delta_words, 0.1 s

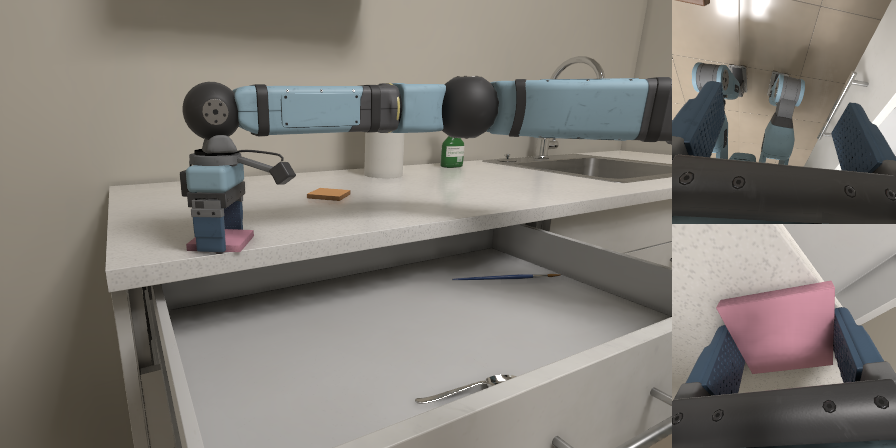R -167 183 596, 0 100 0, -6 0 -100, 75. L 238 115 145, 0 100 0, -45 0 89, 94. Camera 340, 0 27 96, 100 0 0

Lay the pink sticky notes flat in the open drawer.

R right 1 up 9 near 1 close 6
